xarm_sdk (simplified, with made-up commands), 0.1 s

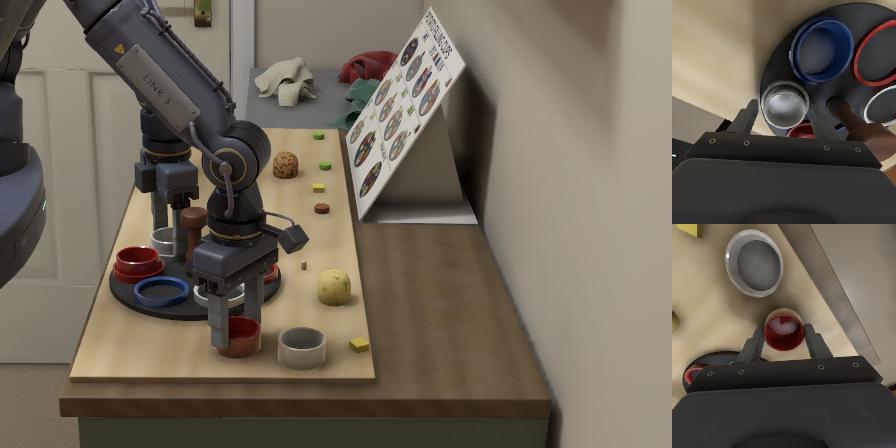R 490 -340 39, -1 0 -100, -57 -82 0, 57. L 387 -89 49, 0 0 -100, 43 -90 0, 72. Base. Camera 532 -1518 682, 6 92 -39, 100 -5 3
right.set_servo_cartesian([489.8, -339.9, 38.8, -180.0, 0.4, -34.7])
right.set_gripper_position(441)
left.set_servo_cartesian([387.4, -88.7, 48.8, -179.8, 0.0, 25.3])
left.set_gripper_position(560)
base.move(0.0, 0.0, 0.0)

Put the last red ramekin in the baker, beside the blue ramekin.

right.set_servo_cartesian([490.3, -338.6, 41.3, -180.0, 0.3, -34.7])
right.set_gripper_position(400)
left.set_servo_cartesian([387.2, -89.2, 52.0, -179.9, -0.1, 25.3])
base.move(0.0, 0.1, 0.0)
